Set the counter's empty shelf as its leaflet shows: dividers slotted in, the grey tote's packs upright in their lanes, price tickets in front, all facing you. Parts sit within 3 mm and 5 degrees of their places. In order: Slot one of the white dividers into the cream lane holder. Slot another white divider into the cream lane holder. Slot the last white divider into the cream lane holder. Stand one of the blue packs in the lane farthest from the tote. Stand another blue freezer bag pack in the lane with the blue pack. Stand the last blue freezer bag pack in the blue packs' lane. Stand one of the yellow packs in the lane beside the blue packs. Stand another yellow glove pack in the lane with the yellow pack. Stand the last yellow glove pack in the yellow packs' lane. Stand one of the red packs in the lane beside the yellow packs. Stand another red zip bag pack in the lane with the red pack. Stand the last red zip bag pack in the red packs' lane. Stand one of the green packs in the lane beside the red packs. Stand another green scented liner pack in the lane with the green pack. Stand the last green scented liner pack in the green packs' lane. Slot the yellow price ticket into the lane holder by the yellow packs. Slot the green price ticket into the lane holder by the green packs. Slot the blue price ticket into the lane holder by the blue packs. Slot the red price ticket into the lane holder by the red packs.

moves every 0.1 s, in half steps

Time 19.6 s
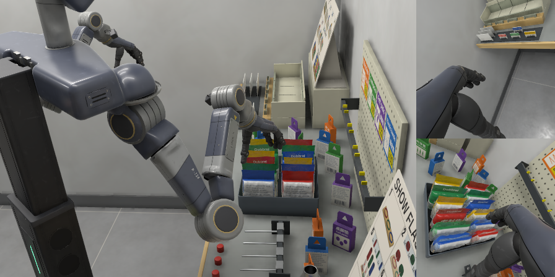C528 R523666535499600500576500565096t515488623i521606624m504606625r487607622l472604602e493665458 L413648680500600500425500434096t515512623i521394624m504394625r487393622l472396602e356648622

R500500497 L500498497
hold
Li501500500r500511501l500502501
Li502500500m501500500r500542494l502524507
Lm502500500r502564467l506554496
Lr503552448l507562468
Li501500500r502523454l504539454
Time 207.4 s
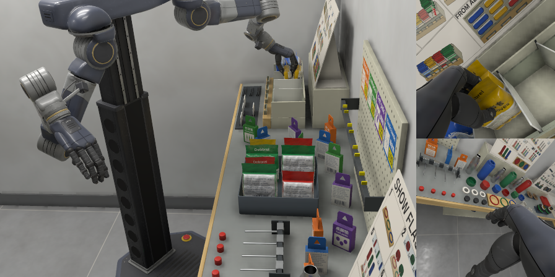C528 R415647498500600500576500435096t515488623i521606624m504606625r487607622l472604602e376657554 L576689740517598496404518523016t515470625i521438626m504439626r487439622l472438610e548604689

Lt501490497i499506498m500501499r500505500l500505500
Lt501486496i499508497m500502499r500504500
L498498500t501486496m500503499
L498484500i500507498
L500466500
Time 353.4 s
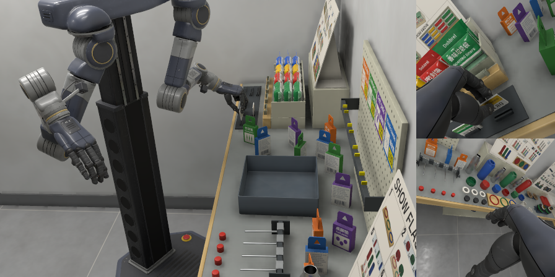C528 R414647498500600500576500435096t515488623i521606624m504606625r487607622l472604602e376657554 L519707690529596497405529512000t515461624i523448625m506448624r490460559l479460554e457660627

L500500502m500505498r500499498l500499498
hold
hold
Li499506498r499499499l500499499
L502500502
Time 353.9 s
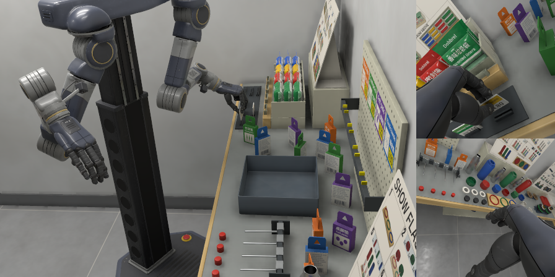C528 R414647498500600500576500435096t515488623i521606624m504606625r487607622l472604602e376657554 L519707690529596497405529512000t515461624i523448625m506447625r490459557l478459552e457660627

hold
Lr500499499
hold
hold
L500480502
L500458504
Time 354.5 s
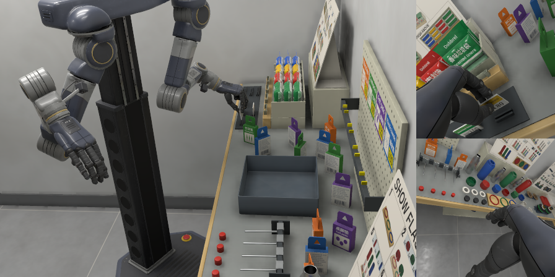C528 R414647498500600500576500435096t515488623i521606624m504606625r487607622l472604602e376657554 L519705690529596497405529512000t515461624i524448625m506447625r490458556l478459551e457660627

L505456516
L515464529
L523478550500498500500
L530492565
L538496579
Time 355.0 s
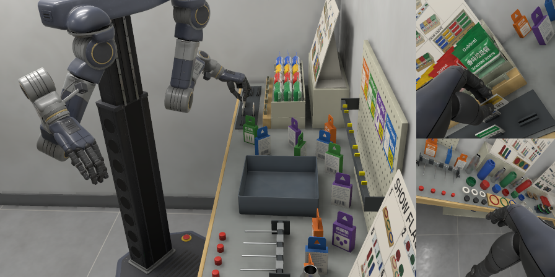C528 R414647498500600500576500435096t515488623i521606624m504606625r487607622l472604602e376657554 L523697698529596497405529511000t515461624i524448625m506447625r490458556l478459551e464665636

L540496587500500498500
L541496591502498498500
L541496591
L541494589
L541494589502498500500
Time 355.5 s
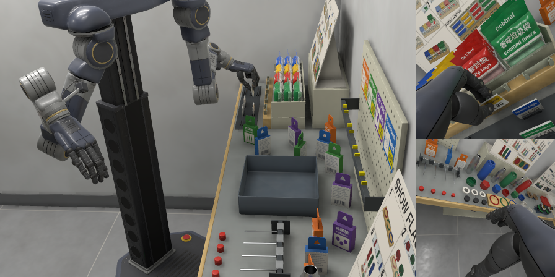C528 R414647498500600500576500435096t515488623i521606624m504606625r487607622l472604602e376657554 L535696725530595497405530511000t515461624i524448625m506447625r490458556l478459551e488670659

L538494587e558484577
L538496581
L540500564
L545502546504500500500
L542508522
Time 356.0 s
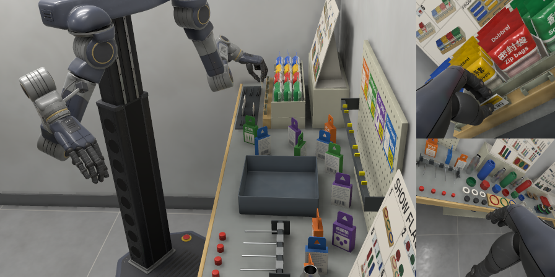C528 R415647498500600500576500435096t515488623i521606624m504606625r487607622l472604602e376657554 L547696744530595498405530511000t515461624i524448625m506447625r490458556l478459551e501664677

L539510504
L524506498
L508502499
Lm500506497r500499500
hold
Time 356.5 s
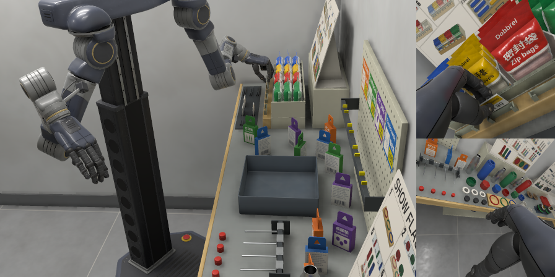C528 R415647498500600500576500435096t515488623i521606624m504606625r487607622l472604602e376657554 L553697745530595499405530511000t515461624i524448625m506447625r490457556l478459551e502664678

hold
hold
L498498498
hold
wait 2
L498506500
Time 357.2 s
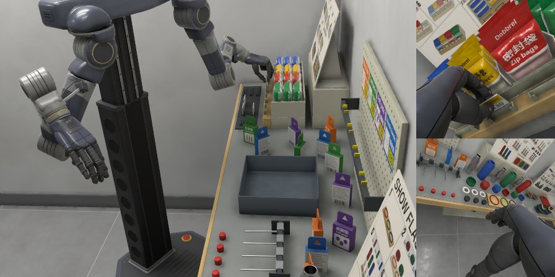C528 R415647498500600500576500435096t515488623i521606624m504606625r487607622l472604602e376657554 L553697745530595499405530511000t515461624i524448625m507447625r490457556l478459551e502664677

L500512500500500502500
L500514500501500506500
L500514500501500506500
L502516500501498506500
L502512500501500506500
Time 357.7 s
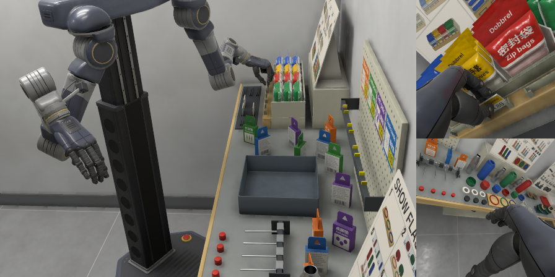C528 R415647498500600500576500435096t515488623i521606624m504606625r487607622l472604602e376657554 L553701745526597500404526510000t515461624i524448625m507447625r490457556l478459551e502664677

L502510500501500508500
L502510500501500506500
L500506500502500504500
hold
L500502500500500500500
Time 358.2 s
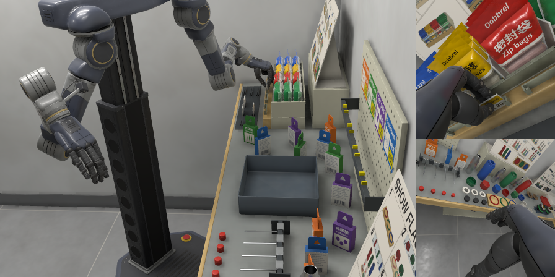C528 R415647498500600500576500435096t515488623i521606624m504606625r487607622l472604602e376657554 L553703744522598501403521511000t515461624i524448625m507447625r490457556l478459551e502664677

hold
Lt501491497i499505498m499505497
Lt500497499i500502499m500502499
Lt500501500i500499500m500499500
Lt500502500i500498500m500498500
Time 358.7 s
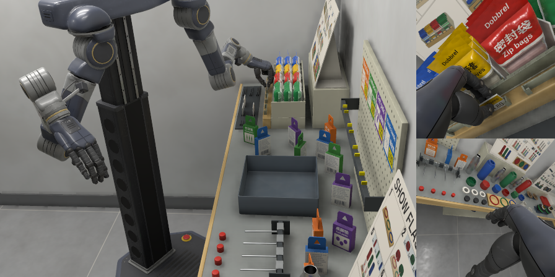C528 R414647498500600500576500435096t515488623i521606624m504606625r487607622l472604602e376657554 L553703744522598501403522511000t515462624i524448625m507447625r490457556l478459551e502664677

Li500498500m500498500
Lt500501500
L498496500500500498500i500499500
L496480500499500492500i500497500m500498500r500501502l500500501
L492466501499500488500i500496500m500497500r500502503
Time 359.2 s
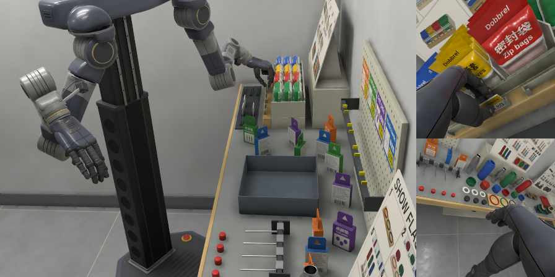C528 R415647498500600500576500435096t515488623i521606624m504606625r487607622l472604602e376657554 L553702744524597500404524511004t515464624i524445625m507445625r490457556l478458552e502664677

L482464502497500488500t500501500r500504505l501502505
L470472499497502490500t500504500i500495500m500495500r500502506l500501503
L453484492498502496500r500500504l501503504
L442496485496502502500t500504500i500496500r500499503l501502503
L439504470496502502500r500500502l501501503
